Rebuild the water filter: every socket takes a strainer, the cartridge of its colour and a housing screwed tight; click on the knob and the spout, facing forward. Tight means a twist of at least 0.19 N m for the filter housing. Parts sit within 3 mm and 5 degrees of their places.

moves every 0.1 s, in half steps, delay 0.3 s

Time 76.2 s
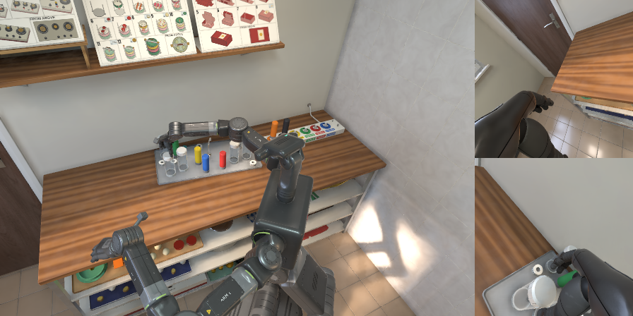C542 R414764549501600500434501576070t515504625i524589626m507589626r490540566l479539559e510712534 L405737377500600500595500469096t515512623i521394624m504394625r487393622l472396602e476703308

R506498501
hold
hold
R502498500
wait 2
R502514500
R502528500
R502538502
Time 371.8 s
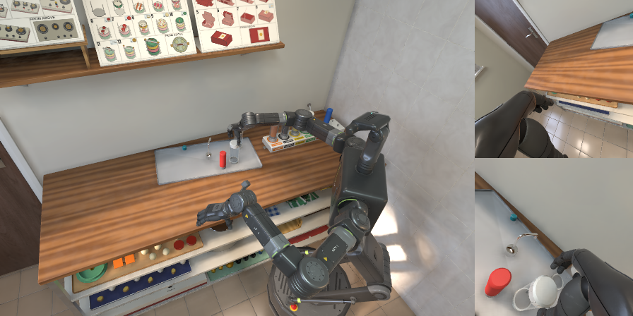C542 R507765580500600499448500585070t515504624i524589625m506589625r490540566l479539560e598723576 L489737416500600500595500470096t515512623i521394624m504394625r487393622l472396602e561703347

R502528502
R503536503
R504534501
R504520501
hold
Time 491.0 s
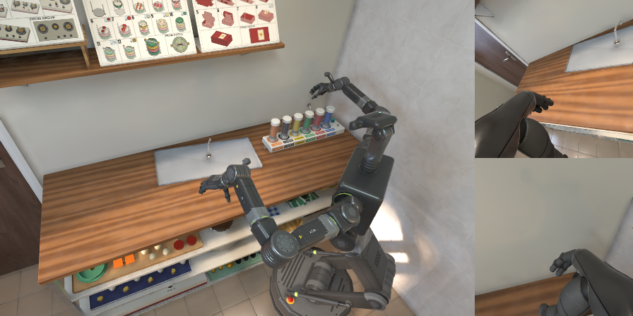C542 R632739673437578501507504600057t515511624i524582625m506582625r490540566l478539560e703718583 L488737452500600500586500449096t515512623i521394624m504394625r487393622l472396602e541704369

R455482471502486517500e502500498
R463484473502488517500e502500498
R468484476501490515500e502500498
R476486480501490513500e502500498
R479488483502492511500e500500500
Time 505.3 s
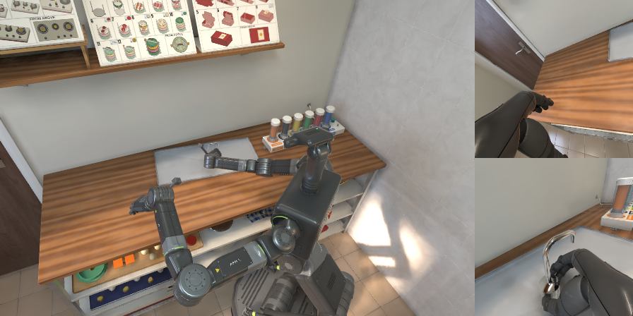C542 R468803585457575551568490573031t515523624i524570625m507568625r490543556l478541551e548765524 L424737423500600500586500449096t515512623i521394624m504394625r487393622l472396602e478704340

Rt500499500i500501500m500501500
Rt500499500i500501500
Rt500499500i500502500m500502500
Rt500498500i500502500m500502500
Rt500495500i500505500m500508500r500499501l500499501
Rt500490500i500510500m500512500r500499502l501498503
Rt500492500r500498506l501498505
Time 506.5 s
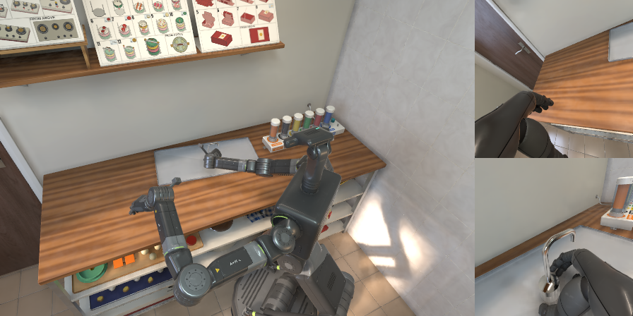C542 R468804585457575550568490573056t515511624i524582625m507582625r490541561l479539556e548765524 L424737423500600500586500449096t515512623i521394624m504394625r487393622l472396602e478704340

R519488480
R526486475r500501501
R526486475r500501501e528516512
R530484468r500501501
R533480462
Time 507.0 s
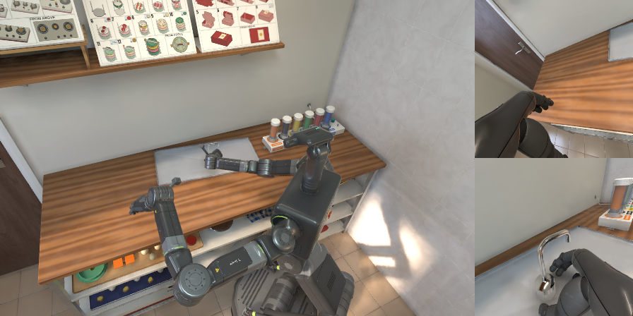C542 R470803583457575550568490573056t515511624i524582625m507582625r490539565l479539559e550767524 L424738423500600500586500449096t515512623i521394624m504394625r487393622l472396602e478704340

R533482462
R529482470
R519490482
hold
hold
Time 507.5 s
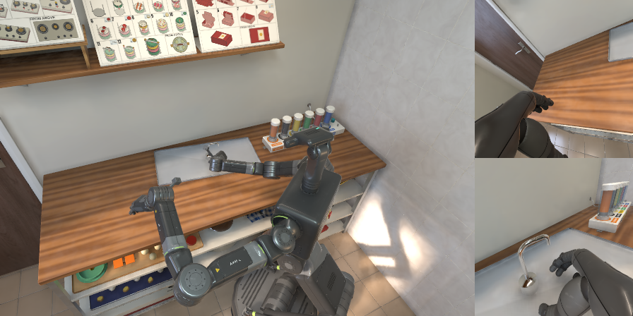C542 R478798574457575550568490573056t515511624i524582625m507582625r490540566l479539559e558772527 L424737423500600500586500449096t515512623i521394624m504394625r487393622l472396602e478704340

hold
hold
R502474500500498500500
R503448503500496500500
R503414505502492500500
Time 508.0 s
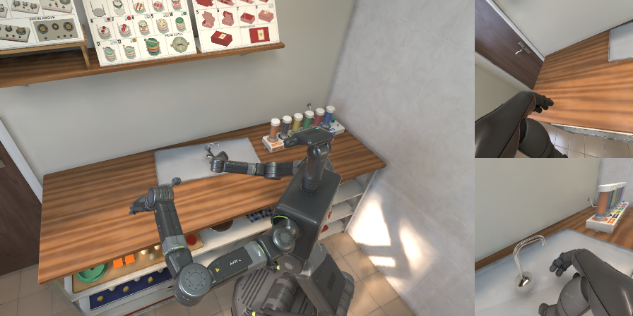C542 R479798572457575550568490573056t515511624i524582625m507582625r490540566l479539559e560774527 L424738423500600500586500449096t515512623i521394624m504394625r487393622l472396602e478704340

R505394507502486502500e506470538
R505380515503472505500e525466553
R509382525505458507500e549470562
R511414533504442509500e579482561
R512448538506434512500e604488558
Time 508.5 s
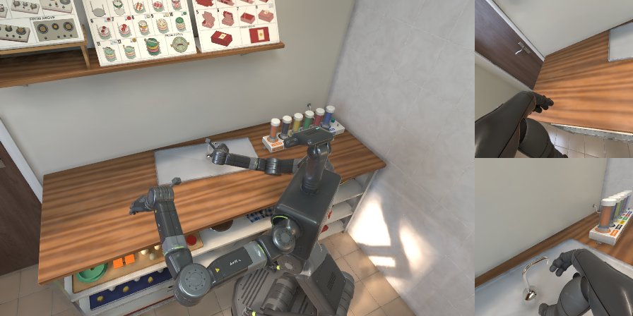C542 R479784572454574548564490576056t515511624i524582625m507582625r490540566l479539559e561770531 L424738423500600500586500449096t515512623i521394624m504394625r487393622l472396602e478704340

R512478540505430513500e618490551
R510494539503428515500e617484545
R508512539499428514500e612478538
R506532538498430516500e598472530
R507568534497436514500
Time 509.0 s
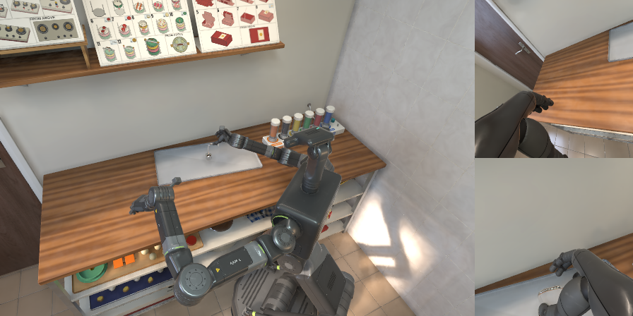C542 R480765579431569524523490597056t515511624i524582625m507582625r490540566l479539559e580765546 L424737423500600500586500449096t515512623i521394624m504394625r487393622l472396602e478704340

R507600532497446514500
R505614524498464510500
R504610517499480506500
R505586507499490504500
R503562503498494502500
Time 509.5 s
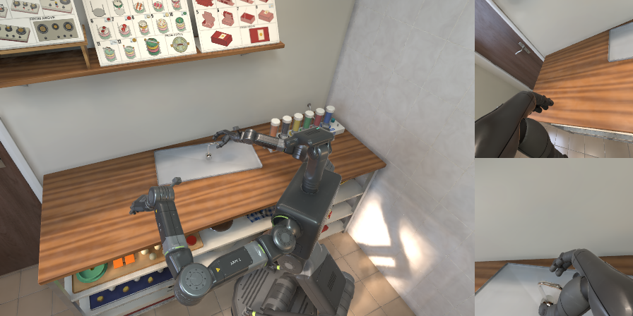C542 R480779587423560477465490593056t515511624i524582625m507582625r490540566l479539559e601760553 L424737423500600500586500449096t515512623i521394624m504394625r487393622l472396602e478704340

R502532500
hold
hold
hold
R489512502
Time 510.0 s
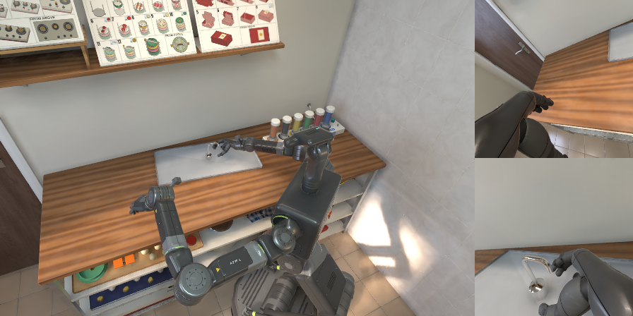C542 R480795588424558471458491591056t515511624i524582625m507582625r490540566l479539559e600760552 L424737423500600500586500449096t515512623i521394624m504394625r487393622l472396602e478704340

R475524503500498500500
R467528501
R470522497502498500500
R473518494e466498496
R474512490e468498495
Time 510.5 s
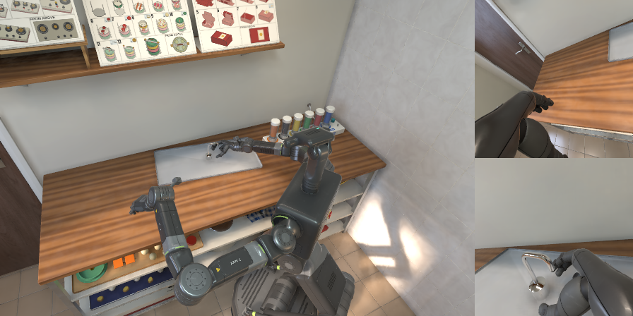C542 R477799588424558470458491590056t515511624i524582625m507582625r490540566l479539559e597761552 L424737423500600500586500449096t515512623i521394624m504394625r487393622l472396602e478704340

R476508490500500500500e471504493
R476508488
R485504495
hold
hold
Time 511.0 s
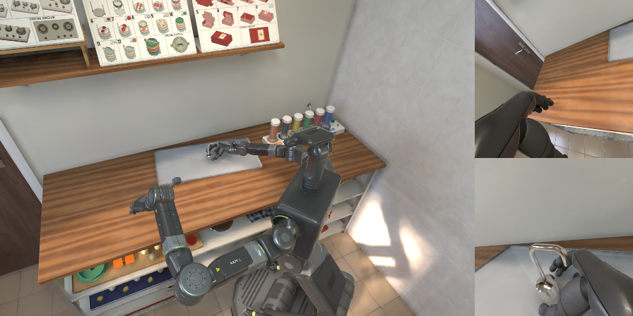C542 R470803586424558470457491590056t515511624i524582625m507582625r490540566l479539559e589761551 L424737423500600500586500449096t515512623i521394624m504394625r487393622l472396602e478704340

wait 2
Rt500505500i499495500m500495500
hold
Rt500505500i500495500m500495500
Rt500504500i500495500m500495500
Rt500504500i500495500m500495500
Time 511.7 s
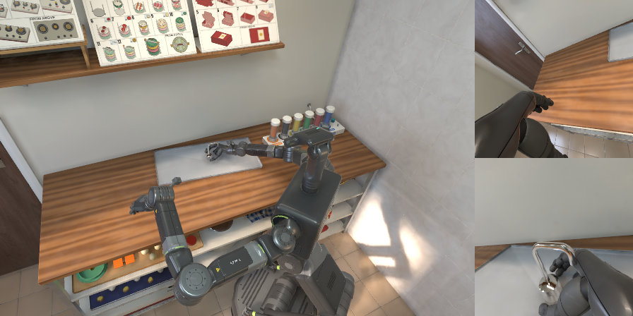C542 R469803586424558470457491590054t515512624i524581625m506581625r490540566l479539559e586762550 L424737423500600500586500449096t515512623i521394624m504394625r487393622l472396602e478704340

Rt500504500i500495500m500495500
Rt500504500i500495500m500495500
Rt500504500i500495500m500495500
Rt500504500i500501500m500495500
Ri500498499m500498499
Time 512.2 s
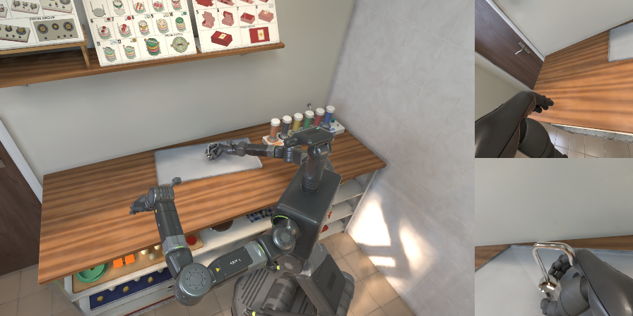C542 R469803586424558470457491590039t515519624i524573625m506573625r490540566l479539559e586762550 L424737423500600500586500449096t515512623i521394624m504394625r487393622l472396602e478704340

Rt501513497i499493498m500494497r500500498l500500498
Rt502523494i499488498m499490496r500500497
R506486501t502526492i499488497m499488496r500500497l501500497
R513464505500502500500i499487497m499488496r500500497
R531438515500508500500t502525493i498486497m500488496r500500497l501501498
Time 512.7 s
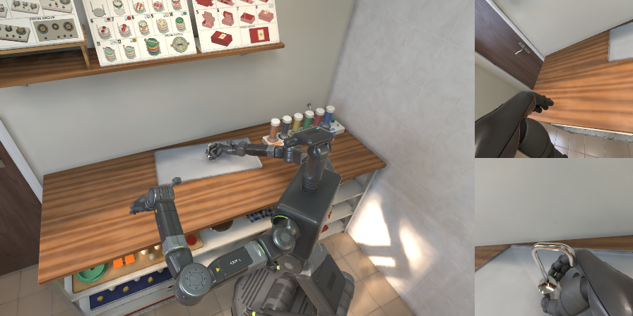C542 R469803586424558470457491590033t515521624i524570625m507569625r490540565l478539559e586761550 L424737423500600500586500449096t515512623i521394624m504394625r487393622l472396602e478704340

R553420528500514500500r500500497l501501498
R577414542500522500500r500500497l500500498
R597418553500526500500l500500498
R610426558500530500500r500501497l500500498
R613430561500532500500
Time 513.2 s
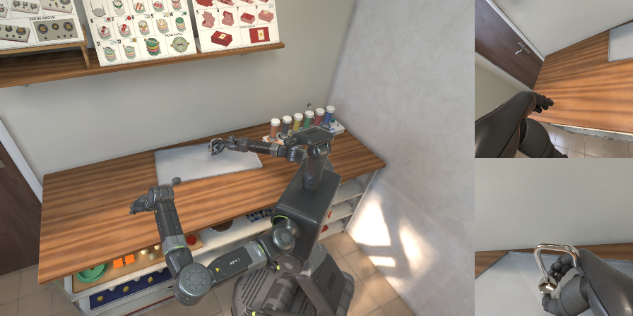C542 R472796588423558472460491591031t515523624i524570625m506568625r490540561l479540555e594762551 L424737423500600500586500449096t515512623i521394624m504394625r487393622l472396602e478704340

R613434561500532502500l500501498
R611434560500530502500r499501499e581454506
R613434562500532500500e578442507
R613434562500532500500
R613436561500532500500r500502499l500501500
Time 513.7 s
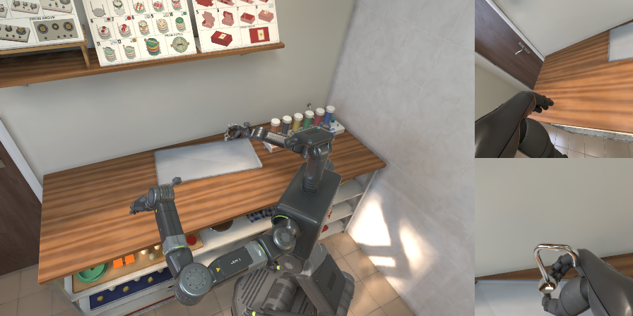C542 R499776604419558494486490599031t515523624i524569626m506568625r491541557l479540552e614758553 L424737423500600500586500449096t515512623i521394624m504394625r487393622l472396602e478704340

R613436562500532500500
R611438560500532500500
R600446555500528500500e548426495
R593454552500526498500e534480487
R602464558498530498500e521534480
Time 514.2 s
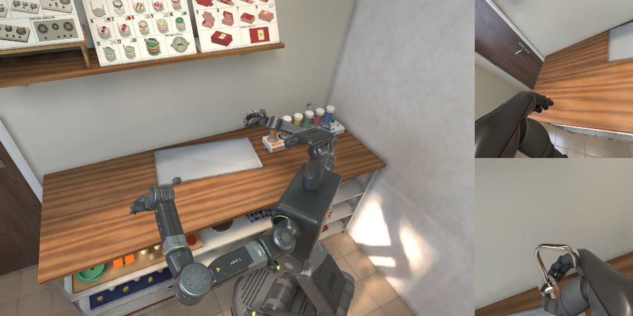C542 R527760621420558517514490599031t515523624i524569626m506568625r490543556l478542551e633742554 L424737423500600500586500449096t515512623i521394624m504394625r487393622l472396602e478704340

R616474565498534500500e517552477
R626484569500536500500e515538481
R622494569500536500500e512526484
R613500562500534500500e507518489
R598502555500530500500e501512494
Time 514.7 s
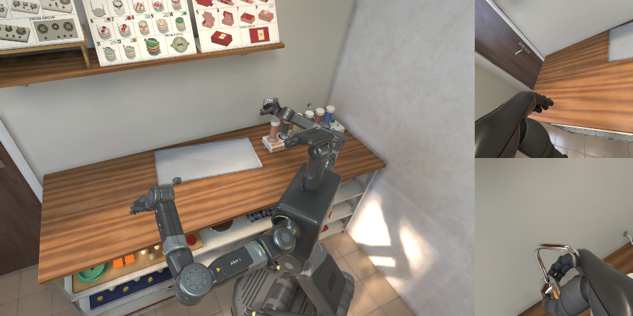C542 R553749637427558536538490592031t515523624i524569626m506568625r490543556l478542551e641739550 L424737423500600500586500449096t515512623i521394624m504394625r487393622l472396602e478704340

R573504541502522498500e500506498
R551502530502516498500t504526492i498486496
R526500514
R507496504500504500500
hold
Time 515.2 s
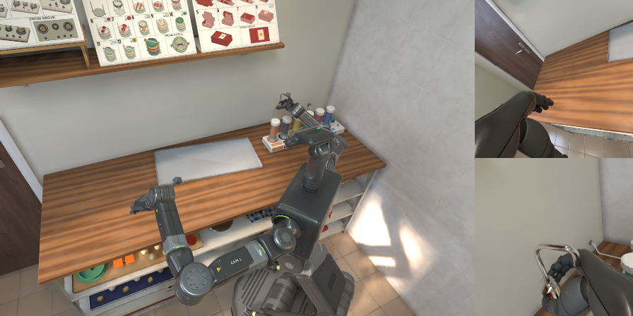C542 R579749653438558554560491579031t515523624i524569626m506568625r490543556l478542551e643743548 L424737423500600500586500449096t515512623i521394624m504394625r487393622l472396602e478704340

hold
hold
hold
hold
R497496495
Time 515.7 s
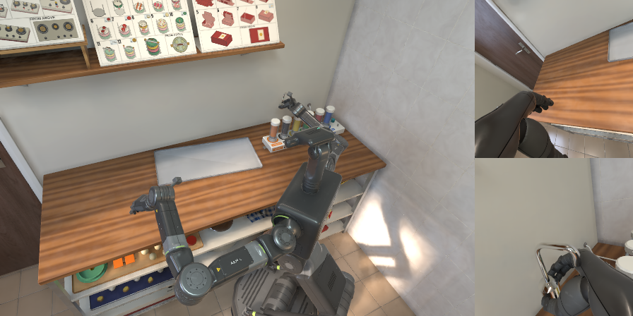C542 R583750655441558556563490577031t516523624i524569626m506568625r490543556l478542551e643743548 L424737423500600500586500449096t515512623i521394624m504394625r487393622l472396602e478704340

hold
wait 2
B498497497
Rt502525492 B494487487
B487474474
B480462462
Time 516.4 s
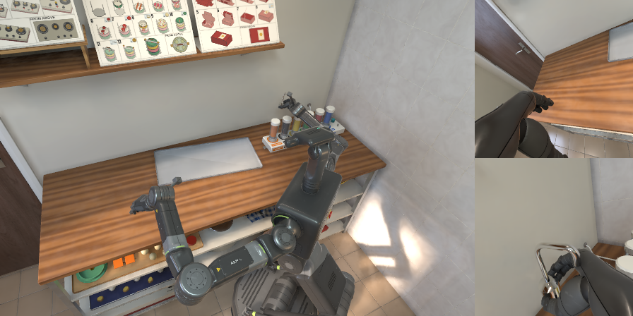C542 R582750655441558556563490577031t516523624i524569626m506568625r490543556l478542551e642743548 L424737423500600500586500449096t515512623i521394624m504394625r487393622l472396602e478704340

B474452452
B471447447
B471448447
B474454453
B478461460
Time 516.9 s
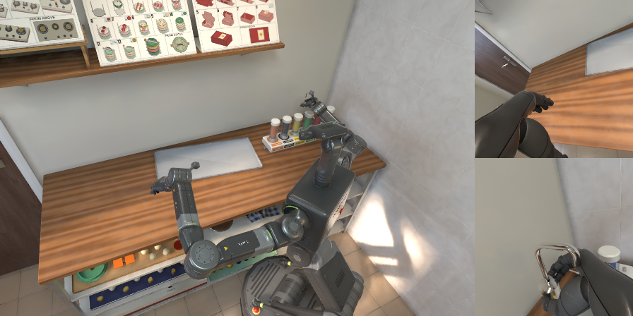C542 R628750662448558563572490568031t515523624i524569626m506568625r490543556l478542551e669743549 L442737453500600500579500438096t515512623i521394624m504394625r487393622l472396602e483704359

B485473472
B493486485
hold
hold
hold
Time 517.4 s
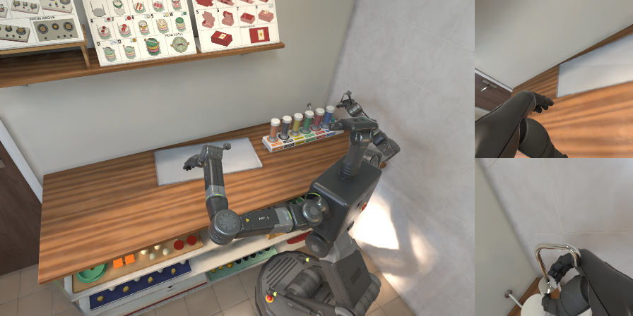C542 R682750663457558570581491557031t515523624i524569626m506568625r490543556l478542551e709744545 L468737483500600500569500428096t515512623i521394624m504394625r487393622l472396602e496704387

Rm500489497
hold
hold
hold
hold
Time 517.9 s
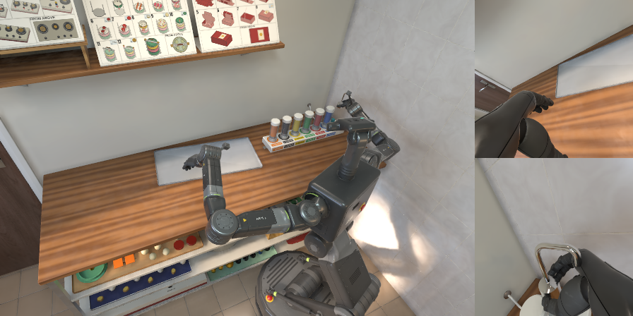C542 R681749663458558570581490557031t515523624i524569626m506568625r490543556l478542551e711743545 L466738483500600500569500428096t515512623i521394624m504394625r487393622l472396602e496704389

R504512501
R513534507
R522560513
R525574516
R527596516e491526494
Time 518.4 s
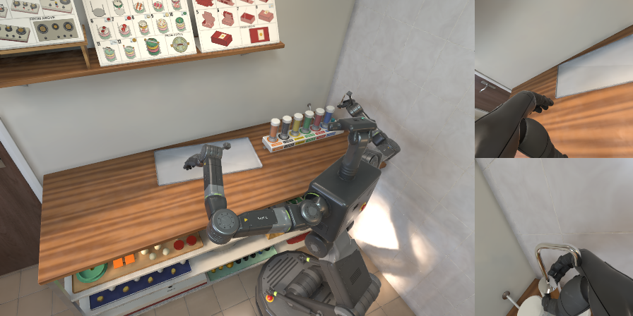C542 R682752664458558570581490557031t515523624i524569626m507568626r490543556l478542551e711744545 L467737483500600500569500428096t515512623i521394624m504394625r487393622l472396602e496704389

R526602514
R522596511
R516582510500498500500
R511560507
R507540504
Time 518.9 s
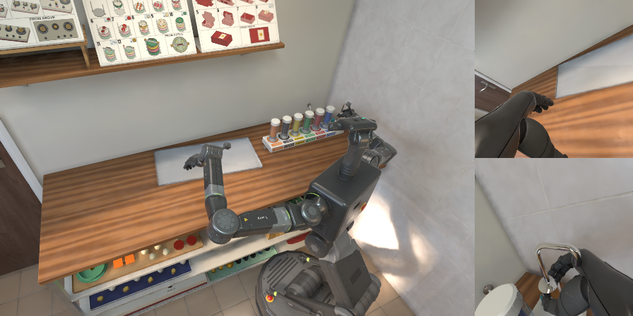C542 R689773668458558570581490557031t515523624i524569626m507568626r490543556l478542551e708750544 L467737483500600500569500428096t515512623i521394624m504394625r487393622l472396602e496704389

R502518500
hold
hold
hold
hold
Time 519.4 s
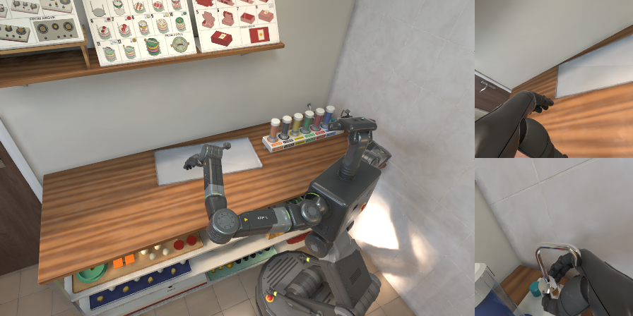C542 R691785670457558569581490558031t515523624i524569626m507568626r490543556l478542551e704756544 L467737483500600500569500428096t515512623i521394624m504394625r487393622l472396602e496704389

hold
hold
R500494498
hold
R500496498
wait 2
R500502500497504497500
R500506502493506494500
R500510502491506494500
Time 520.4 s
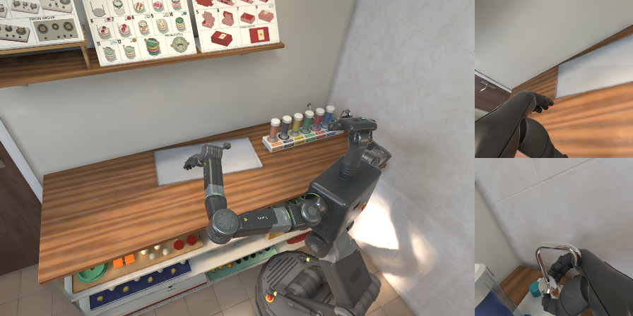C542 R691785670457558569581490558031t515523624i524569626m507568626r490543556l478542551e704756544 L467737483500600500569500428096t515512623i521394624m504394625r487393622l472396602e496704389

R500512500
R500514500497502497500
R498516498
R498516500
R498516498
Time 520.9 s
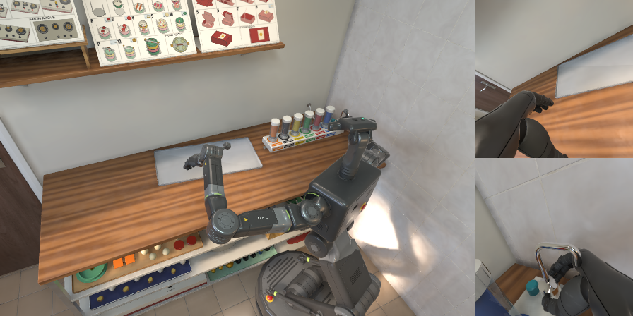C542 R692788670461562568582490556031t515523624i524569626m507568626r490543556l478542551e702756546 L467737483500600500569500428096t515512623i521394624m504394625r487393622l472396602e496704389

R498512500
hold
hold
hold
R500496500t504535487i498481493m499484493
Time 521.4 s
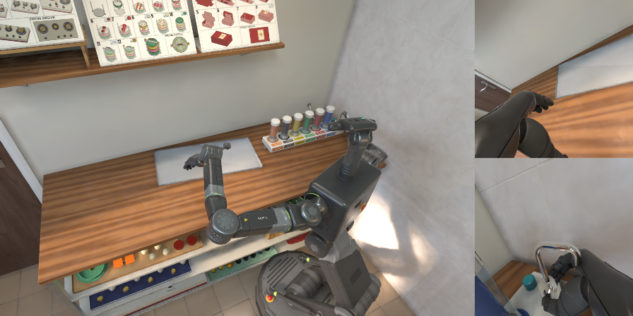C542 R692792670462563568583490556031t515523624i524569626m507568626r490543556l478542551e700758546 L467737483500600500569500428096t515512623i521394624m504394625r487393622l472396602e496704389

R500496500502498500500t505537486i498480493m499483492
Rt505538485i498480493
Rm499484493
hold
hold
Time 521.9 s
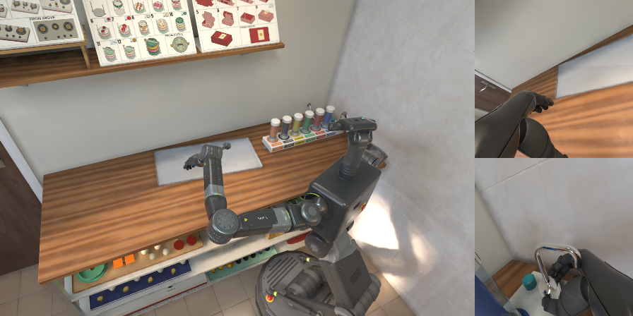C542 R692793670461563568582490556030t515522624i524568625m506567625r490543556l478542551e700758546 L467737483500600500569500428096t515512623i521394624m504394625r487393622l472396602e496704389

R498502500
R498510500
R498516500e495502503
R500520500
R500524500 L500500502
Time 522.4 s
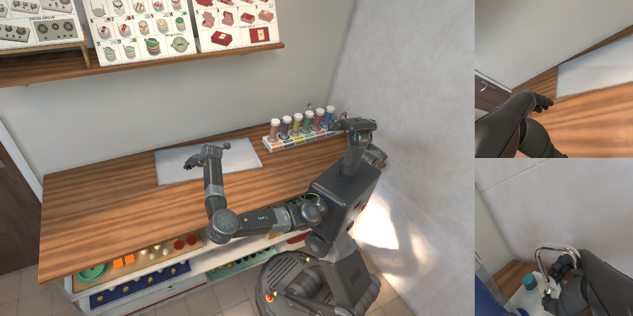C542 R692793670461563568582490556030t515523624i524568625m505567625r490543556l478542551e700758546 L467737483500600500569500428096t515512623i521394624m504394625r487393622l472396602e496704389

R500530500
hold
Rt500537485i496479493m500485495
hold
R498526502
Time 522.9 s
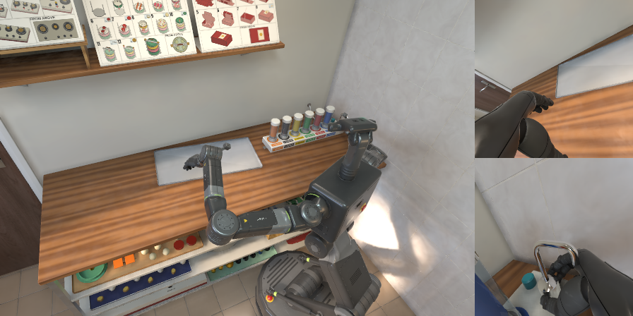C542 R692794670461561569582489556030t519523624i525569625m505566624r490543556l478542551e700759546 L467737482500600500569500428096t515512623i521394624m504394625r487393622l472396602e496704389

hold
R500520502
R500508502t498537486
R500498502
R498490502
R498486502
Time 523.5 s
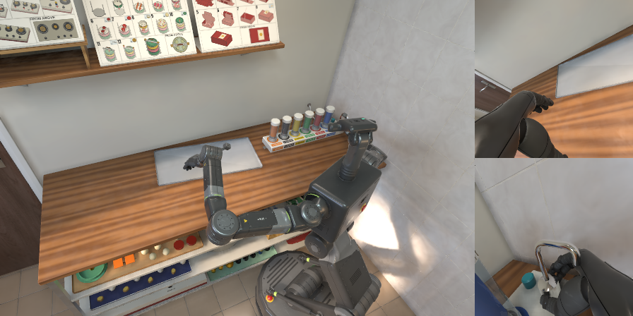C542 R692794670461561569582489556029t519524624i525569625m505566624r490543556l478542551e700759546 L467737482500600500569500428096t515512623i521394624m504394625r487393622l472396602e496704389

hold
hold
hold
R500484500t505536487i497481494m501485494
R500470500t505533489i497483495m501486495
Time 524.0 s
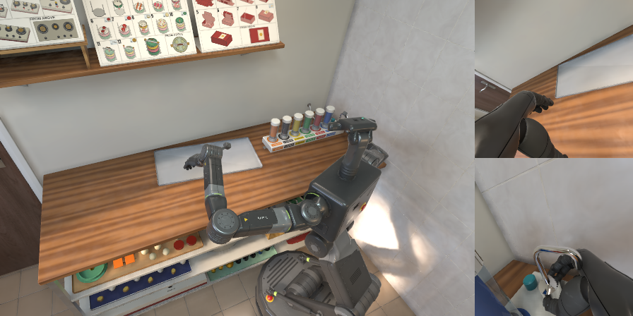C542 R691792670461563568582490556030t512523624i524568625m505567625r490543556l478542551e701757546 L467737483500600500569500428096t515512623i521394624m504394625r487393622l472396602e496704389

R502462500t505531490i498484495m500487496
R500464500t505530490i498485495m500489496
R498478498t505529491i498486495
Rt505528492
Rt505527492i497486496m499489496
